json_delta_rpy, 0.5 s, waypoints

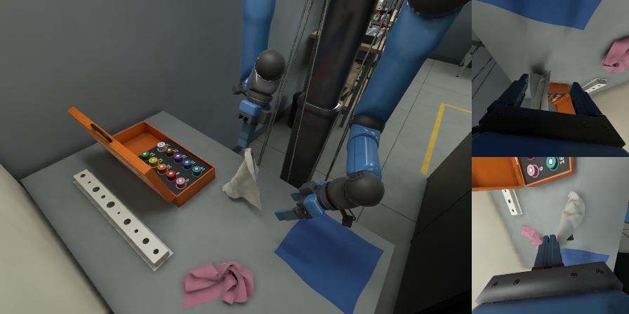R 348 -45 271, 39 -1 -92, -92 1 -39, 1. L 364 143 149, 7 -61 -79, 100 1 9, 83. Base. Camera 772 252 701, -58 -44 -69, -63 77 4

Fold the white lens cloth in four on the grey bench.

{"right": {"position": {"x": 0.1, "y": 0.1, "z": 0.0}, "grip": 0.00}, "left": {"position": {"x": 10.4, "y": 3.0, "z": -43.6}, "rotation": {"roll": -7.6, "pitch": 4.5, "yaw": -0.9}, "grip": 0.54}, "base": {"forward": 0.0, "left": -0.2, "turn_left": 0.0}}
